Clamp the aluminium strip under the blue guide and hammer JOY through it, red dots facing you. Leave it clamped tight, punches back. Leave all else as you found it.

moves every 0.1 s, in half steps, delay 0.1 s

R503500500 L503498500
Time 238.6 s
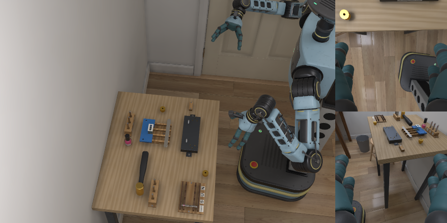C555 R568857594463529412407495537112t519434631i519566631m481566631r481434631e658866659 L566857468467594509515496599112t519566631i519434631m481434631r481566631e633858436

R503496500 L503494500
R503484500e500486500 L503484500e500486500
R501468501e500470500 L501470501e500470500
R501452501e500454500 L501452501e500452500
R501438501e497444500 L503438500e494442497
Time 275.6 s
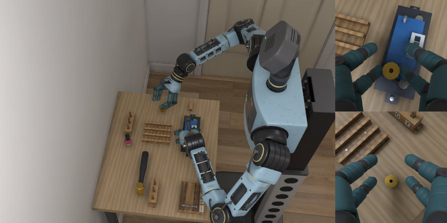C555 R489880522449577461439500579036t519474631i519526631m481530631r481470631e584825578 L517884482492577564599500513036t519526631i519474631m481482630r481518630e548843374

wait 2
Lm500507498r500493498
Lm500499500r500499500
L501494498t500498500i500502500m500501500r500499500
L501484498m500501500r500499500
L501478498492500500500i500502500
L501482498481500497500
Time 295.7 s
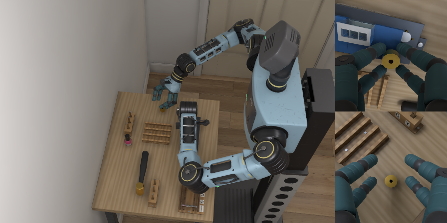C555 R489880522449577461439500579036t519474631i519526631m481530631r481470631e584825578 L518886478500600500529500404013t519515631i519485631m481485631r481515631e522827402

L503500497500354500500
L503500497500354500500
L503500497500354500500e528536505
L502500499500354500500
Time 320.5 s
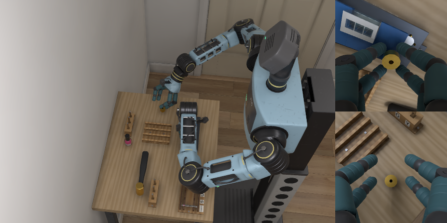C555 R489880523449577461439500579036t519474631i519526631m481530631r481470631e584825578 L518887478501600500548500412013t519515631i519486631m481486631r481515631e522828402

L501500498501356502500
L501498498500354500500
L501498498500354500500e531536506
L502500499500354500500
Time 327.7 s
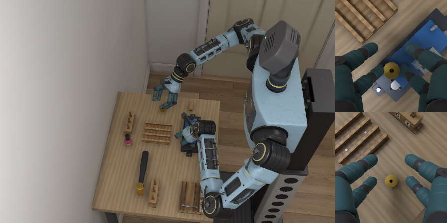C555 R489880523449577461439500579036t519474631i519526631m481530631r481470631e584825578 L516884481471587541581500558035t519526631i519474631m481483630r481519632e541843383

L504500501501540502500e476476482
L504500501500546500500
L504498501500548500500
L506498498500548500500
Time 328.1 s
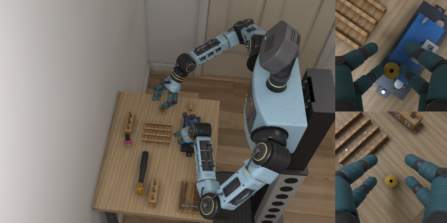C555 R489880522449577461439500579036t519474631i519526631m481530631r481470631e584825578 L516884482480587546592500539035t519526631i519474631m481483630r481519632e538839380

L506498498500548500500
L506498498500550500500
L506498498500548500500
L506498498500544500500
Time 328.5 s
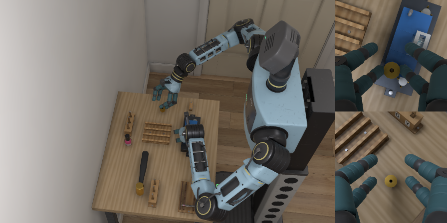C555 R489880523449577461439500579036t519474631i519526631m481530631r481470631e584825578 L517884482494587550599500513035t519526631i519474631m481483629r481519632e534835379

L504498499500534500500
L504498501500524500500
hold
hold
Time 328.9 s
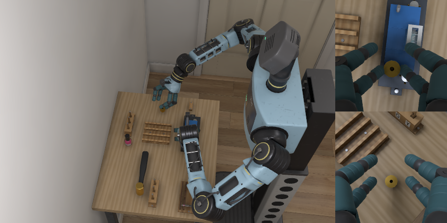C555 R489880522449577461439500579036t519474631i519526631m481530631r481470631e584825578 L518884481502587550600500497035t519526631i519474631m481483629r481520632e532833379

hold
hold
L502498501500504500500
L505498503500508500500
L505498503500518500500
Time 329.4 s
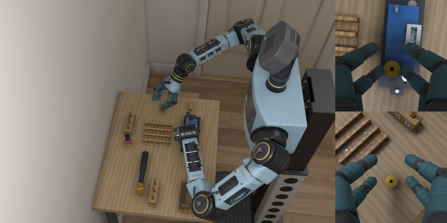C555 R489880522449577461439500579036t519474631i519526631m481530631r481470631e584825578 L518884481503587550600500494035t519526631i519474631m481483629r481520632e532833379

L505498503502526499500e485486506
L506498500502532499500
L506498500500532500500
L506498498501526502500
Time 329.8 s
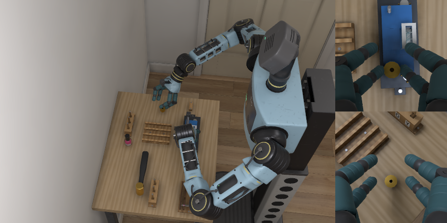C555 R489880523449577461439500579036t519474631i519526631m481530631r481470631e584825578 L518884482511586549598500479035t519526631i519474631m481483629r481519632e529831380

L504498499500520500500
hold
L504498499
hold
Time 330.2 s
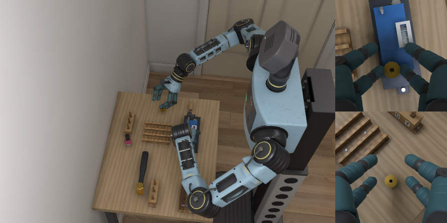C555 R489880523449577461439500579036t519474631i519526631m481530631r481470631e584825578 L519884482515586548595500470035t519526631i519474631m481483629r481520632e528830381

hold
L504498499501504502500
L504498499501508502500
L506498498500518500500
L506500498500526500500
L505500496500532500500
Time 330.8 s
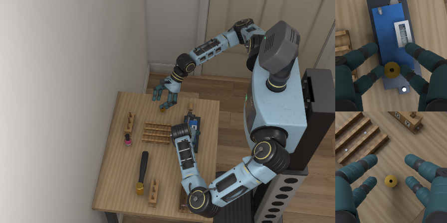C555 R489880523449577461439500579036t519474631i519526631m481530631r481470631e584825578 L519884482518586547594500465035t519526631i519474631m481483629r481520632e528829382

L505500496500534500500
L505498496500528500500
L506498498500520500500
hold
